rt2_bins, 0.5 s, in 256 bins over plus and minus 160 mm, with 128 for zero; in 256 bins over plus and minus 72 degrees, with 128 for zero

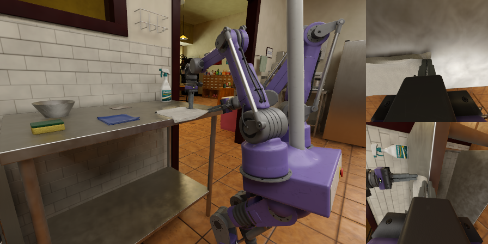R 343 -76 910, 93 0 -36, -36 0 -93, 2. L 480 -49 914, 0 0 -100, 0 -100 0, 2. Camera -283 774 1102, 69 -68 -25, -70 -71 2

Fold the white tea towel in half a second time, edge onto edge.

0 128 135 145 95 130 140 251 128 132 147 128 128 128 254
